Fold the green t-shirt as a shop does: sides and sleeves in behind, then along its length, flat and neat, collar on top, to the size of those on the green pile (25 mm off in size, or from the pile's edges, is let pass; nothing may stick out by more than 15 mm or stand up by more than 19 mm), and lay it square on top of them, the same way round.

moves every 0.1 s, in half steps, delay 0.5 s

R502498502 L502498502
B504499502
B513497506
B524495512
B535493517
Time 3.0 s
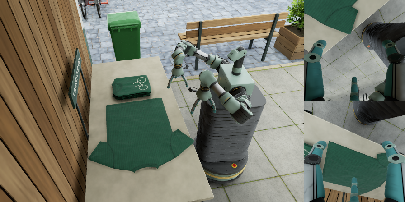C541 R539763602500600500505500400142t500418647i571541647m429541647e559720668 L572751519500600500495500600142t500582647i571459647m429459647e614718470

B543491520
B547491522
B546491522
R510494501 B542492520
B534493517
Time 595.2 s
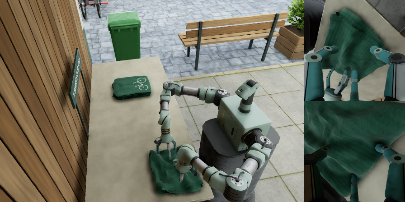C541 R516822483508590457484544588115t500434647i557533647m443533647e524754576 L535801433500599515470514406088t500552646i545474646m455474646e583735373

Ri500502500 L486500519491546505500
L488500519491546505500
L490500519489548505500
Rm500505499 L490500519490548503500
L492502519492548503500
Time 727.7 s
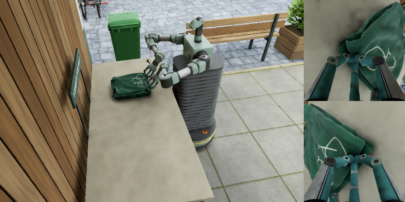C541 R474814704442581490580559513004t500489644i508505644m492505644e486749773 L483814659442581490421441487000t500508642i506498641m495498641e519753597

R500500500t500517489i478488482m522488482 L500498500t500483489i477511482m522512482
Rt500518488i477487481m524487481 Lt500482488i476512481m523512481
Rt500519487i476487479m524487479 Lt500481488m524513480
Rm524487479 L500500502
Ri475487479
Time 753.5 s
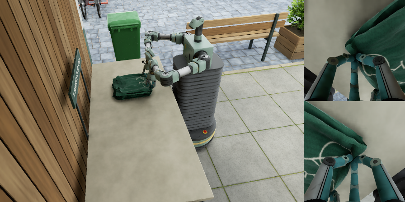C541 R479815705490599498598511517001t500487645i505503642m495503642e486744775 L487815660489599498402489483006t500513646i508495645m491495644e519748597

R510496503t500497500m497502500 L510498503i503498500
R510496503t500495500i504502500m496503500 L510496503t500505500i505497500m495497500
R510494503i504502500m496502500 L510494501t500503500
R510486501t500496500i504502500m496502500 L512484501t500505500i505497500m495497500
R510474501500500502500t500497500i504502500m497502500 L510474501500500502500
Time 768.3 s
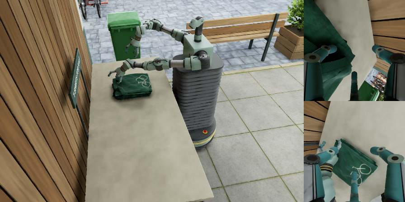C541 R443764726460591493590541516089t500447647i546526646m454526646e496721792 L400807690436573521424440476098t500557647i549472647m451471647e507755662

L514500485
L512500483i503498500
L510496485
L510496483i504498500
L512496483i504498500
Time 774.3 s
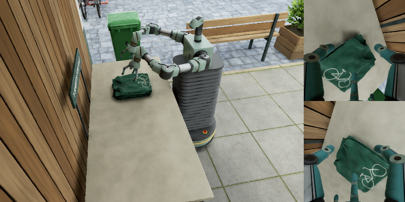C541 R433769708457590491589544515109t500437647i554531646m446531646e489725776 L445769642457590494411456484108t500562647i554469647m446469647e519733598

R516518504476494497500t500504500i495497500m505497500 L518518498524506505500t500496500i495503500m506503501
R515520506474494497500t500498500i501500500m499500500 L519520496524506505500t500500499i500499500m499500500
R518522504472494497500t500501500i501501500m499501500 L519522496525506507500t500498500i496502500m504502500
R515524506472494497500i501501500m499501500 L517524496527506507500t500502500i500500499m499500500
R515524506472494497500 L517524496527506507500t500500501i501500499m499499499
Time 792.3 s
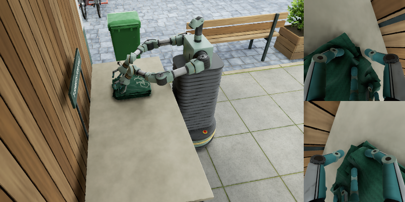C541 R404810692439579490578562514060t500463647i533519647m467519647e484756753 L413811650440579490422439487059t500537647i533481647m467481647e511763620

R498494500t500499500 L496494500
R500482500 L498482500
R502468500t500499500i501500500m500501500 L502468498t500501500m499499500
R504454500t500499500i501501500 L504454498i501500500
R504446500t500498500i502502500m498502500 L506444499t500502500i502499500
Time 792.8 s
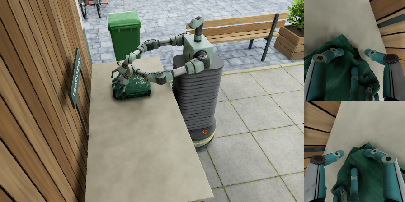C541 R403810692439579490578562513059t500463647i533518647m467519647e484756752 L411811649440579490422439487059t500537647i533481647m467481647e510762623

R506440501t500498500 L506438499m499499500
R510438503500500498500t500496500i503502500m497502500e496462498 L508434499t500504500i503498500m497498500
R517434508500500496500t500496500i504502500m496502500 L517434494500500496500t500504500i503498500m496498500
R526434515501500492500 L525432489501500492500i503498500
R540432523501500490500t500494500i505503500m495503500 L540430484501500490500t500505500i505497500m495497500e505460472
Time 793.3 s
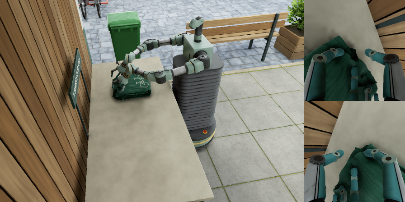C541 R402806692439579490578562513060t500462647i533518647m467519647e484755752 L410808649439579490422439487060t500538647i533481647m467481647e509760623

R551432530503500490500t500496500i503502500m497502500 L555430480501500490500i504498500m497498500e511460457
R560432535503500488500t500493500i506504500m493504500 L567432477501500490500t500508500i507496500m493496500e514456447
R566434538503500488500t500497500i503502500m497502500 L573434476501500488500t500503500i503498500m497498500e518458446
R568438536501500488500t500493500i507504500m493504500 L575438478501500488500t500508500i507496500m493496500e518464452
R569442534501500488500t500496500i504502500m497502500 L574440484503500488500t500503500i503498500m497498500
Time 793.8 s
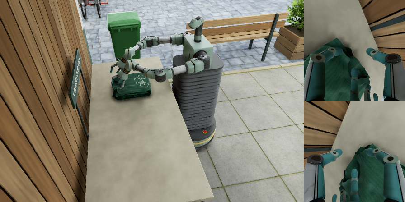C541 R404795693441580490579560514070t500457647i537521647m463522647e484747754 L412796648441580490421440486068t500543647i537479647m463479646e509754621

R567446530501500488500t500492500i507504500m493504500 L574442490503500488500t500508500i507496500m493496500
R567450528503500488500t500496500i503502500m497502500 L573446492501500488500t500503500i503498500m496498500
R567454528503500488500t500493500i506504500m494504500 L573450494501500488500t500507500i507496500m493496500
R568454526503500490500t500497500i504502500m496502500 L573454496501500488500t500503500i503498500m497498500
R566460526501500490500t500494500i506503500m494503500 L573460498501500488500t500507500i506496500m494497500
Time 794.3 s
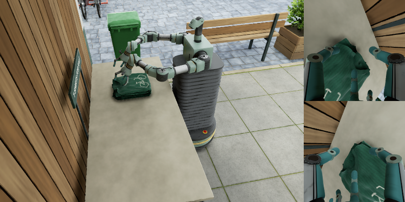C541 R415783699446584491583554514084t500450647i543525647m457525647e484738764 L424783644446584491417445486084t500550647i543475647m457475647e512746610

R564464521501500490500t500497500i503501500m497501500 L570464500501500490500t500503500i503498500m497498500
R560468521501500490500t500495500i505503500m495503500 L566468501501500490500t500506500i505497500m495497500
R556472518503500490500t500497500i502502500m498501500 L562472503501500492500t500502500i502499500m498499500
R551476516503500492500t500496500i504503500m496502500 L556474504501500492500t500504500i504498500m496498500
R545480513t500497500 L548478503501500494500t500503500
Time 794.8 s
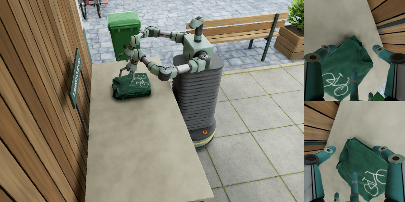C541 R428773705453588492586548515102t500441647i551530647m449530647e487730772 L438773643453588492414452485102t500559647i551471647m449471647e516738602

R533486510500500496500 L534486504
Rm499501499 L520492500500500496500
hold
hold
hold
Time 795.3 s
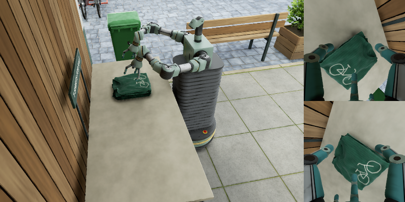C541 R439767709458590493589543515114t500435647i556533647m444532647e490723778 L450768643458590493411457485113t500565647i556468647m444468647e520731596

hold
R491498493t500501500i499499500m501499500 L489500505500500502500t500499500i499501500m501500500
R479502486500500504500t500505500i495497500m506496501 L477504507500500504500t500497500i498501500m503501500
R464508478t500503500i499499500m503498500 L461508510499500506500t500494500i497502500m504502500
R457512475499500506500t500505501i495497501m507496501 L452512511499500506500t500488500i488507501m513507501
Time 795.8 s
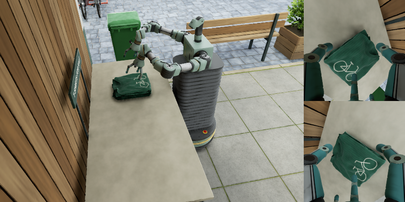C541 R443766710460591493590541515118t500433647i558534647m442534647e491721780 L454766643460591493410459485118t500567647i558467647m442467647e522729595

R451514472499500508500t500514500i483490500m518490500 L446516512499500508500t500497500i497501500m503502500
R449518472499500510500t500502500i497498500m503498500 L444520512499500508500t500499500i495503500m505503500
R447522470499500510500t500499499i500500499m498501499 L442524514499500510500t500489500i484509499m516510499
R445528470499500510500t500496500i499499499m500500499 L442528514499500510500t500499500i498501499m502501499
R445532470499500510500t500507500i487492499m512493499 L444534514499500512500t500499499i501499499
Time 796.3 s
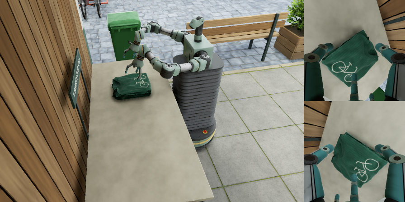C541 R440767708459591493590542515111t500436647i555532647m445531647e490722778 L451767644459591493410458485113t500564647i556468647m444468647e520730597

R447538470497500512500t500505500i497498500m503499500 L444538512499500512500t500498499i496503499m503502499
R449540470497500512500t500502500i499500500m500501500 L451542511497500512500t500497500i500500499m499500500
R453544473497500512500t500502500i502501500m498501500 L455544509497500512500i498502500m502501500
R457546475499500512500t500503500 L463546510499500512500t500498500i498501500m502501500
R462546478499500512500t500504500i497498500m504497500 L469548507499500512500t500493499i491505499m510505499
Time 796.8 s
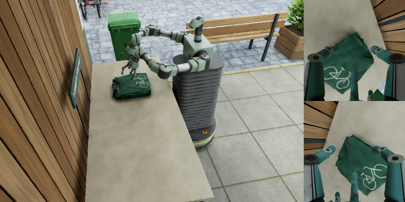C541 R429771703454589492587546515099t500440647i549528647m452528647e487728770 L439771647455589492413454485083t500553647i542476647m459476647e516735604

R468550480499500512500t500504500 L477550505499500512500t500495500i497502500m503502500
R472550483499500512500t500508500i496498500m504498500 L481552504499500512500t500495500i496502500m504502500
R476552485497500512500t500505500i496498500m504498500 L486554502499500512500t500495501
R479554486497500510500t500505500i496498500m504498500 L490556503499500510500t500495500i496502500m504502500
R483554488497500510500t500505500i495497500m504497500 L492554503497500510500t500495500
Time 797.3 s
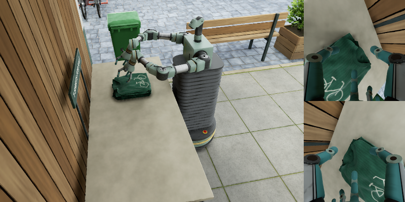C541 R418779697448585491584553514086t500447647i543525647m457525647e484736763 L429780648448585491416448486085t500552647i543475647m457475646e512743609

R487552490499500508500t500505500i495497500m504497500 L496552502497500508500t500496499i494503499m505503499
R491546493499500508500t500506500i495497500m504497500 L498548502499500508500t500486497i483510496m516510496
R494542495499500508500t500504499i496498499m504498499 L500542500t500497500i497502500m503502500
R498534498t500512497i486492496m514492496 L502536500500500504500t500488497i487508496m514508496
R500530498t500502500i499500500m501500500 L502530500t500504501i507496502m493496502
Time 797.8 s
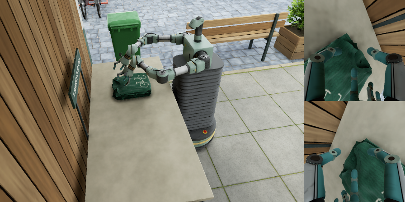C541 R412790693442581490580559514073t500454647i538522647m462522647e484744759 L424791649442581490420441486069t500543647i537479646m463479646e512752611

R502528500 L504530500t500504501
R502532500 L504532500t500507502
R502534500t500498500 L504534500
R502534500 L502536500
R504532500i501500500 L502534500
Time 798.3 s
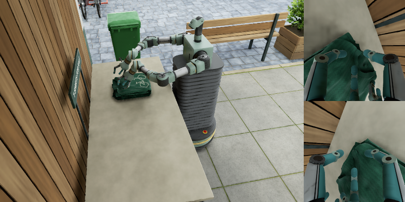C541 R409799692438578490577563513055t500464646i530517646m469517646e484751758 L423800650439578489423438487046t500533645i526485645m474485645e513758611

R504526500 L502528500
R502516500 L502516500
L500508500
R500502500 L496502500
R498498500 L494500499
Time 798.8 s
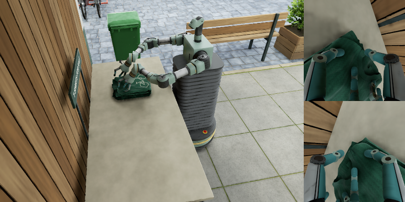C541 R409806692438578490576563513058t500463647i532519647m468519646e484755757 L423807650438578489423437487058t500537646i532482646m468481646e514762611

R496498500 L492500499
R496498500i501501500 L492498499
R496498500 L490498499i501499501
R494498499 L490498499m500500501
R494498499 L488498499
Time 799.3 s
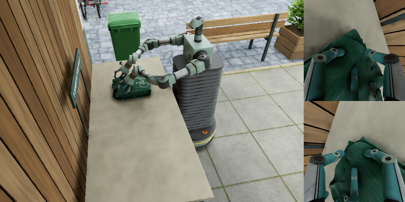C541 R409810692438578489576563513058t500463646i532518647m468519646e485757757 L423811650438578489423437487058t500537646i532482646m467481646e514765612

R494498499m499500500 L488498501i501499500
R494498499 L488498499
R494496499 L488498499i500499500
R494496499 L488498499
R494496499 L488498501
